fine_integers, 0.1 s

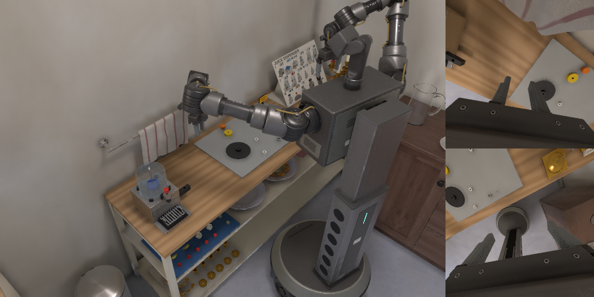R 373 -200 1176, 0 0 -100, 0 -100 0, 110. L 540 430 968, -1 0 -100, 55 -84 0, 38. Base. Camera -751 1008 2094, 66 -36 -66, -51 -86 -4
37251,-20050,117608,31412,1,-20,11000,54009,43013,96788,30115,8941,-105,3788,0,0,0

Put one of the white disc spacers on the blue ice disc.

37159,-20067,117618,31420,4,-8,11000,54027,42946,96793,30126,8946,-104,3788,3,0,-1072
